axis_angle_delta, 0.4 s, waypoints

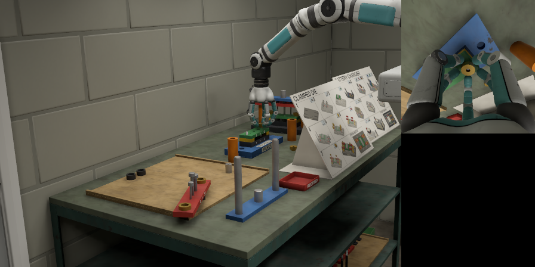R 744 -183 93, 0 0 -100, -100 3 0, 36, tips 0 -26 146, 24 -8 146, 16 21 146, -15 21 146, -25 -9 147. Base. Camera -247 1588 544, 58 -78 -23, -81 -58 -4

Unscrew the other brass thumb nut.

position: 0.0 0.0 -0.1; rotation: 0.00 0.04 1.00 1.5; gripper: 3.1; thumb: 0.0 0.4 0.0; index: -0.3 0.1 0.0; middle: -0.3 -0.3 0.0; ring: 0.2 -0.2 0.0; little: 0.4 0.1 0.0
base: 0.0 0.0 0.0
